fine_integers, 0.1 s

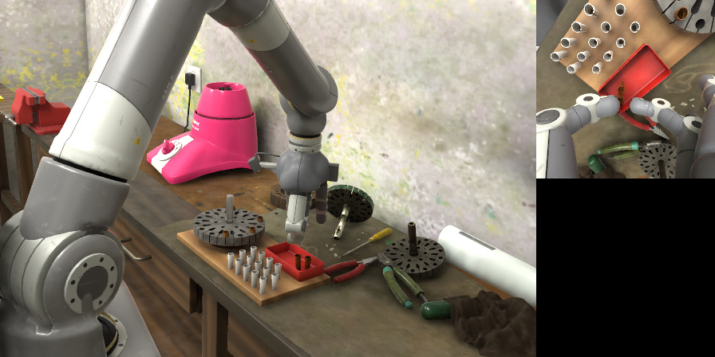R 528 276 88, 0 0 -100, 60 80 0, 12, tips 0 -20 159, 30 102 173, 0 16 161, -30 101 173. Camera -4 -672 611, 41 84 -35, 91 -42 5
52802,27587,8835,9965,29767,47,1209,0,-1982,15887,3034,10187,17281,0,1556,16060,-3034,10120,17256

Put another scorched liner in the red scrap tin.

52169,31033,11821,11954,28848,546,2081,0,-2312,15790,3034,11987,16081,0,2097,16060,-3034,11920,16156
